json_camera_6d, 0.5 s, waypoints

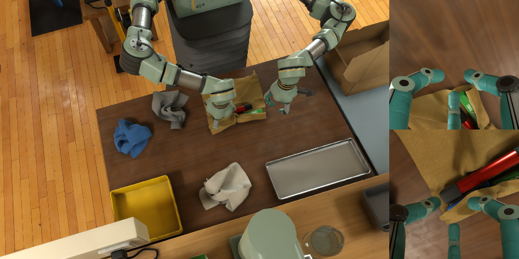R 90 -49 1226, 2 30 95, 72 66 -23, 44, tips 0 -30 147, 26 15 147, -26 15 147. L 320 -94 1231, 7 41 91, 27 87 -41, 33, tips 0 24 146, 21 -12 147, -21 -12 146. Base. Camera 1953, -7 -41 -91
{"right": {"position": [0.090, -0.049, 1.226], "rotation": [0.692, -0.691, 0.206, 0.721, 0.655, -0.225], "gripper": 0.044, "thumb": [0.000, -0.030, 0.147], "index": [0.026, 0.015, 0.147], "middle": [-0.026, 0.015, 0.147]}, "left": {"position": [0.320, -0.094, 1.231], "rotation": [0.959, -0.277, 0.051, 0.273, 0.868, -0.415], "gripper": 0.033, "thumb": [0.000, 0.024, 0.146], "index": [0.021, -0.012, 0.147], "middle": [-0.021, -0.012, 0.146]}, "base": [0.000, 0.000, 0.000]}

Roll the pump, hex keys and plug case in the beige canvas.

{"right": {"position": [0.110, -0.054, 1.232], "rotation": [0.921, -0.382, 0.080, 0.390, 0.894, -0.221], "gripper": 0.044, "thumb": [0.000, -0.030, 0.147], "index": [0.026, 0.015, 0.147], "middle": [-0.026, 0.015, 0.147]}, "left": {"position": [0.328, -0.100, 1.217], "rotation": [0.959, -0.278, 0.051, 0.273, 0.868, -0.415], "gripper": 0.033, "thumb": [0.000, 0.025, 0.146], "index": [0.021, -0.012, 0.147], "middle": [-0.021, -0.012, 0.146]}, "base": [0.000, 0.000, 0.000]}
